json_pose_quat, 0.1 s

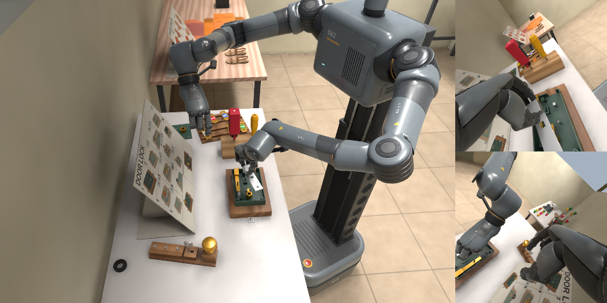R 602 -59 344, 0 1 -100, 17 98 1, 24, tips 17 18 124, 26 74 125, 6 44 75, -13 40 67. L 457 -9 143, 0 -1 -100, 12 99 -1, 24, tips 16 -26 123, 25 -67 125, 6 -67 125, -14 -43 56. Base. Camera 905 698 1005, -33 -65 -69, -89 47 -1
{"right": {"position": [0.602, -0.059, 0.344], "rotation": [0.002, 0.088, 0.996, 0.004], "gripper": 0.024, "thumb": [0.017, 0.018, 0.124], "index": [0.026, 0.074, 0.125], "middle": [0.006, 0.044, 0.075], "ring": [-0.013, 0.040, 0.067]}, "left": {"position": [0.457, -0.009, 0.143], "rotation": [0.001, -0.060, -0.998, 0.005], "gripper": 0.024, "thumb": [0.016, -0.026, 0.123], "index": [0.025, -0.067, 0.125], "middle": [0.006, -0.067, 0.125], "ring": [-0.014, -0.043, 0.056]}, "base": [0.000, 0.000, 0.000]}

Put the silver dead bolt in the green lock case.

{"right": {"position": [0.601, -0.059, 0.344], "gripper": 0.025, "thumb": [0.017, 0.019, 0.124], "ring": [-0.013, 0.040, 0.066]}, "left": {"position": [0.425, -0.045, 0.128], "rotation": [0.003, -0.159, -0.987, 0.006], "gripper": 0.010, "thumb": [0.017, -0.038, 0.120], "index": [0.025, -0.062, 0.123], "middle": [0.006, -0.060, 0.122], "ring": [-0.013, -0.043, 0.057]}}
